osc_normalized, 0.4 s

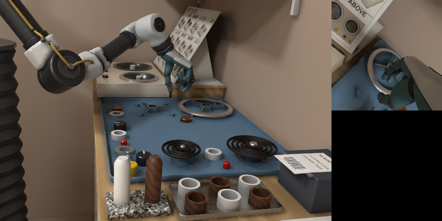R 505 -450 78, 0 1 -100, 81 -58 -1, 28, tips 15 25 125, 23 68 125, 7 69 126, -10 40 66, -21 39 60. Base. Camera -422 -1060 369, 78 54 -32, 59 -81 6

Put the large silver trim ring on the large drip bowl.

[0.007, -0.104, -0.121, -0.003, -0.004, -0.123, 0.42, 0.000, 0.000, 0.000, 0.000, 0.000, 0.000, 0.000, 0.000, 0.000, 0.000, 0.000, 0.000, 0.000, 0.000, 0.000, 0.000, 0.000, 0.000]
